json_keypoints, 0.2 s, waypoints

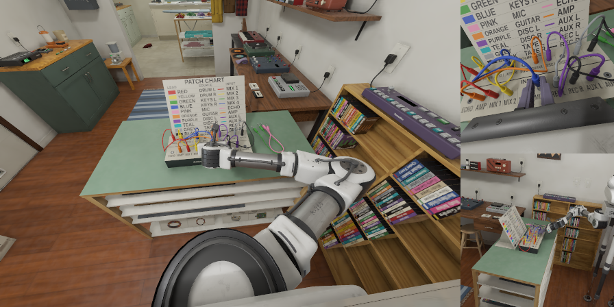R 753 9 863, 83 0 -56, 0 -100 0, 13. Base. Camera 247 -10 1358, 66 -8 -75, -12 -99 0
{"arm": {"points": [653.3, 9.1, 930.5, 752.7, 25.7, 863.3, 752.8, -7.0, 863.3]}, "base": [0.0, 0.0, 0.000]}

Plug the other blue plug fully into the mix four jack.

{"arm": {"points": [653.0, 9.2, 923.5, 751.8, 19.5, 855.4, 751.9, -0.6, 855.4]}}
